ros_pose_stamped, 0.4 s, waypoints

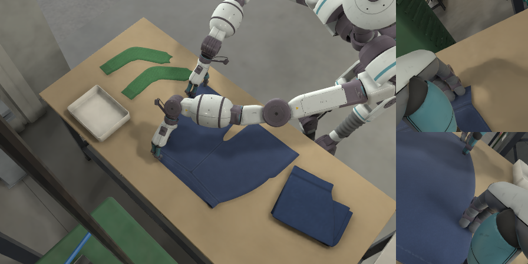R 695 -318 21, 0 0 -100, 90 43 0, 70, tips 22 13 153, 29 103 155, 6 104 154. L 983 -73 22, 0 0 -100, -76 -65 0, 70, tips 21 -13 153, 30 -103 155, 6 -103 154. Base. Camera 1100 779 1677, -16 -46 -88, -93 37 -2
right_pose: {position: {x: 0.6954, y: -0.3182, z: 0.0214}, orientation: {x: 0.533, y: 0.846, z: 0.000, w: 0.001}}
right_gripper: {position: 0.0698}
right_thumb: {thumb_x: 0.0215, thumb_y: 0.0131, thumb_z: 0.1532}
right_index: {index_x: 0.0295, index_y: 0.1029, index_z: 0.1546}
right_middle: {middle_x: 0.0061, middle_y: 0.1037, middle_z: 0.1544}
left_pose: {position: {x: 0.9830, y: -0.0732, z: 0.0219}, orientation: {x: -0.908, y: 0.419, z: -0.001, w: 0.001}}
left_gripper: {position: 0.0701}
left_thumb: {thumb_x: 0.0214, thumb_y: -0.0126, thumb_z: 0.1533}
left_index: {index_x: 0.0295, index_y: -0.1030, index_z: 0.1546}
left_middle: {middle_x: 0.0057, middle_y: -0.1033, middle_z: 0.1543}
base: {forward: 0.0000, left: 0.0000, turn_left: 0.000}

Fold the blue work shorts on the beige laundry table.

right_pose: {position: {x: 0.6973, y: -0.3177, z: 0.0184}, orientation: {x: 0.533, y: 0.846, z: 0.000, w: 0.001}}
right_gripper: {position: 0.0559}
right_thumb: {thumb_x: 0.0224, thumb_y: 0.0251, thumb_z: 0.1532}
right_index: {index_x: 0.0300, index_y: 0.0949, index_z: 0.1546}
right_middle: {middle_x: 0.0063, middle_y: 0.0991, middle_z: 0.1544}
left_pose: {position: {x: 0.9810, y: -0.0746, z: 0.0177}, orientation: {x: -0.908, y: 0.419, z: 0.000, w: -0.001}}
left_gripper: {position: 0.0559}
left_thumb: {thumb_x: 0.0215, thumb_y: -0.0257, thumb_z: 0.1533}
left_index: {index_x: 0.0299, index_y: -0.0950, index_z: 0.1545}
left_middle: {middle_x: 0.0059, middle_y: -0.0992, middle_z: 0.1542}
base: {forward: 0.0000, left: -0.0001, turn_left: 0.000}
